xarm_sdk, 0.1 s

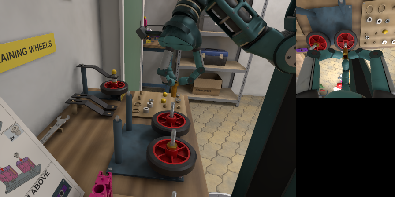R 323 -145 153, 0 0 -100, -93 -36 0, 15, tips 0 -17 137, 13 8 137, -14 8 137. Base. Camera 615 217 329, -46 -78 -43, -87 49 4
arm.set_servo_cartesian([323.3, -145.3, 153.5, -179.8, 0.1, -69.1])
arm.set_gripper_position(89)
arm.move_thumb(0.0, -16.9, 136.9)
arm.move_index(13.4, 7.8, 136.9)
arm.move_middle(-13.6, 7.9, 136.9)
base.move(0.0, 0.0, 0.0)

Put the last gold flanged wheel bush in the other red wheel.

arm.set_servo_cartesian([323.2, -145.4, 141.7, -179.8, 0.0, -69.1])
arm.set_gripper_position(4)
arm.move_thumb(0.0, -8.5, 131.3)
arm.move_index(1.8, -0.5, 127.8)
arm.move_middle(-2.6, 0.3, 128.9)
base.move(0.2, 0.0, 0.0)
